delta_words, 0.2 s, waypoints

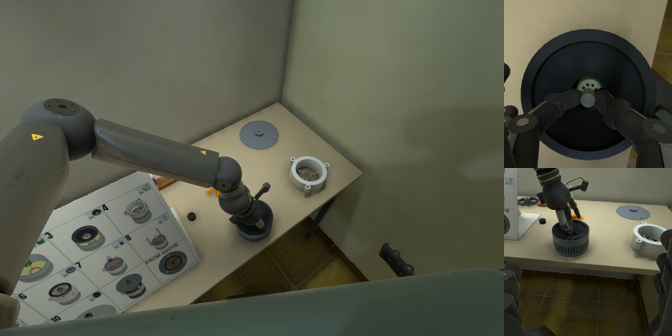R 260 548 87, -64 23 73, 73 -10 67, 126, tips 0 -75 145, 23 74 147, 0 74 147, -23 74 147. L 5 696 292, 19 96 21, 65 4 -76, 9, tips 0 14 144, 23 -78 145, 0 -12 147, -23 -78 145. Base. Camera 774, 0 82 57, 100 0 0

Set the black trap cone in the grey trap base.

R right 0 tipaway 0 L down 4 close 9t500490496i500500500m500517493r500500500 B500500500
